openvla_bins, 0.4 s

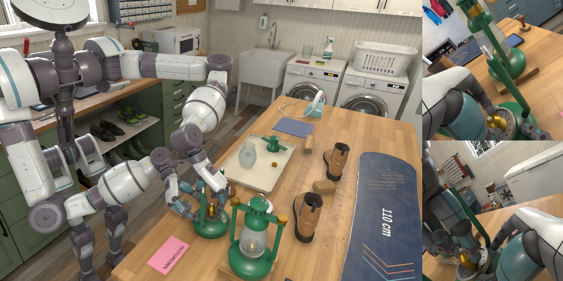R -43 250 994, 80 60 0, -35 46 -82, 32, tips 27 22 153, 25 95 155, 9 54 91. L 2 225 967, -4 86 50, -87 -27 40, 14, tips 21 -35 153, 23 -83 154, 9 -55 87. Base. Camera 772, 4 -86 -50

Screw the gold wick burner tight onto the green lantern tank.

128 128 128 128 128 128 70 128 128 128 128 128 128 128 128 128 128 128 128 128 128 128 0 123 125 128 132 130 128 128 128 128 128 128 128
